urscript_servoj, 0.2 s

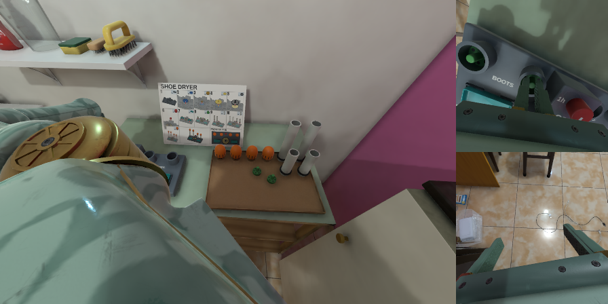R joints -21 0 53 33 123 22 113, -203 -455 516, -41 -42 -81, -84 51 16, 110. L joints 104 127 -122 74 113 -75 29, 33 731 866, 0 1 -100, 86 -51 0, 11. Torso joints 355. Base. Head 50 49. Camera 110 60 1389, 43 50 -75, 76 -65 0
servoj([-0.3709, -0.0058, 0.9237, 0.5749, 2.1478, 0.3834, 1.9722]) # right
rq_move(0) # right
servoj([1.8092, 2.2101, -2.1215, 1.2953, 1.9787, -1.3157, 0.4995]) # left
rq_move(228) # left
set_torso([0.355])
set_base([0.000, 0.000, 0.0000])
set_head([0.8671, 0.8508])

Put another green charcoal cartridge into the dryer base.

servoj([-0.3711, -0.0063, 0.9236, 0.5760, 2.1486, 0.3841, 1.9709]) # right
servoj([1.8084, 2.2095, -2.1225, 1.2985, 1.9774, -1.3138, 0.5027]) # left
rq_move(205) # left
